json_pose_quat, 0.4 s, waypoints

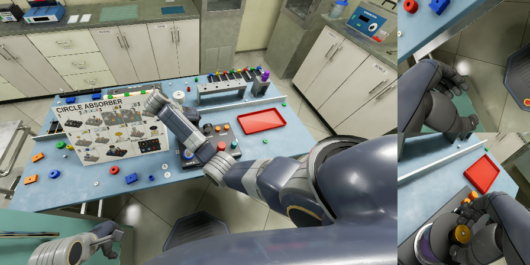R 523 -114 161, 0 0 -100, 18 -98 0, 33, tips 15 22 124, 23 70 125, 6 71 125, -10 40 66, -21 39 59. L 158 253 93, -47 0 -88, -88 0 47, 40, tips 15 -19 124, 21 -74 125, 4 -74 126, -12 -75 122, -27 -77 109. Base. Head -18 56. Camera 100 -20 738, 53 -18 -83, -31 -95 0
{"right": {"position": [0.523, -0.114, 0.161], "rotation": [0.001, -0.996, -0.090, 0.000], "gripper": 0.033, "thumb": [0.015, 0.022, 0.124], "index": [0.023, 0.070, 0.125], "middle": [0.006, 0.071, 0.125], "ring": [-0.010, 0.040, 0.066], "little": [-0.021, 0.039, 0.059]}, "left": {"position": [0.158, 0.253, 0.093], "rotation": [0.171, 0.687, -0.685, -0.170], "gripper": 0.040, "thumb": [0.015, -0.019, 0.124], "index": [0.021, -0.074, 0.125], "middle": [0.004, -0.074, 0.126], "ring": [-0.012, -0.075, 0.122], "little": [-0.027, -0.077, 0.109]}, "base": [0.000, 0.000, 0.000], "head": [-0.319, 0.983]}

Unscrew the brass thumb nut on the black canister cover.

{"right": {"position": [0.522, -0.115, 0.162], "rotation": [0.001, -0.997, -0.081, 0.001], "gripper": 0.025, "thumb": [0.015, 0.029, 0.124], "index": [0.024, 0.069, 0.125], "middle": [0.006, 0.068, 0.125], "little": [-0.022, 0.039, 0.059]}, "left": {"position": [0.157, 0.253, 0.093], "rotation": [0.170, 0.687, -0.686, -0.170], "thumb": [0.015, -0.019, 0.125], "index": [0.021, -0.074, 0.126]}}
